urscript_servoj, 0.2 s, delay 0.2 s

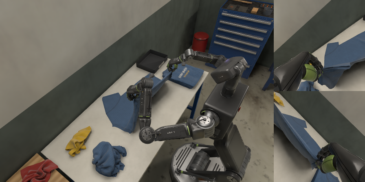R joints 57 59 -42 115 61 -78 30, 505 -249 240, 8 2 -100, 96 27 8, 3, tips 16 41 122, 21 58 124, 4 60 125, -12 56 122, -28 58 109. L joints 78 43 -47 106 55 -104 49, 528 225 333, 1 0 -100, -100 -10 -1, 0, tips 15 -42 123, 21 -55 125, 4 -54 125, -12 -51 122, -28 -53 110. Torso joints 437. Base. Camera -40 863 1294, 45 -52 -73, -80 -60 -6
servoj([0.9986, 1.0238, -0.7405, 2.0153, 1.0586, -1.3541, 0.5301]) # right
rq_move(248) # right
set_thumb([0.016, 0.041, 0.122]) # right
set_index([0.021, 0.058, 0.124]) # right
set_middle([0.004, 0.060, 0.125]) # right
set_ring([-0.012, 0.056, 0.122]) # right
set_little([-0.028, 0.058, 0.109]) # right
servoj([1.3560, 0.7518, -0.8164, 1.8463, 0.9685, -1.8225, 0.8636]) # left
rq_move(255) # left
set_thumb([0.015, -0.042, 0.123]) # left
set_index([0.021, -0.055, 0.125]) # left
set_middle([0.004, -0.054, 0.125]) # left
set_ring([-0.012, -0.051, 0.122]) # left
set_little([-0.028, -0.053, 0.110]) # left
set_torso([0.437])
set_base([0.000, 0.000, 0.0000])

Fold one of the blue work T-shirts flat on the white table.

rq_move(255) # right
set_thumb([0.016, 0.044, 0.121]) # right
set_index([0.021, 0.055, 0.123]) # right
set_middle([0.004, 0.059, 0.124]) # right
set_ring([-0.013, 0.056, 0.122]) # right
set_little([-0.027, 0.058, 0.109]) # right
set_thumb([0.016, -0.048, 0.121]) # left
set_index([0.020, -0.050, 0.123]) # left
set_middle([0.004, -0.053, 0.124]) # left
set_little([-0.027, -0.053, 0.109]) # left
